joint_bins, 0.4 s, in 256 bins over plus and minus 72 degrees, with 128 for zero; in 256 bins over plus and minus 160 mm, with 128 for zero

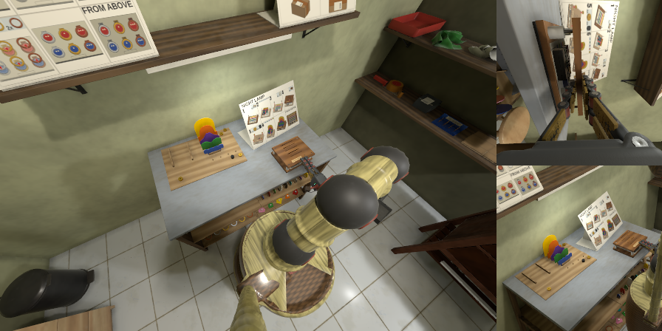R joints 83 23 71 84 -74 -90 91, 347 -400 61, 99 -15 0, 0 0 100, 11. Torso joints 196. Base. Camera 33 151 874, 47 -26 -85, -49 -87 0

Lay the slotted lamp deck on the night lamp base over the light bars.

128 128 128 128 128 129 128 0 128 128 128 128
